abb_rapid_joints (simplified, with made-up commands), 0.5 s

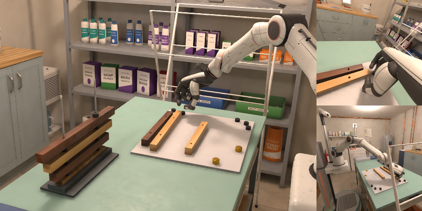R joints 50 55 67 39 36 -49, 673 -521 59, 22 27 -94, 78 -63 0, 19, tips 24 39 154, 24 95 157, 9 62 105, -14 57 94, -30 55 85. Torso joints 575. Base. Camera 221 1047 664, 32 -88 -34, -94 -35 2
MoveAbsJ [49.8,55.4,66.7,38.5,36.1,-49.1], v10, fine, tool0;
g_MoveTo 18.6;
Set_thumb [24.4,38.5,154.4];
Set_index [24.4,94.8,156.8];
Set_middle [9.2,62.0,105.1];
Set_ring [-14.0,57.0,93.6];
Set_little [-30.1,55.2,84.9];
Set_torso [574.7];
Set_base [0.0,0.0,0.0];

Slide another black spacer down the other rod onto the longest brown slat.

MoveAbsJ [51.9,58.3,63.5,37.8,34.9,-46.7], v100, fine, tool0;
g_MoveTo 18.9;
Set_thumb [24.3,38.4,154.4];
Set_index [24.4,94.8,156.7];
Set_middle [9.2,62.1,104.4];
Set_ring [-14.1,57.5,93.3];
Set_little [-30.1,55.5,84.6];
Set_base [0.0,0.1,0.0];
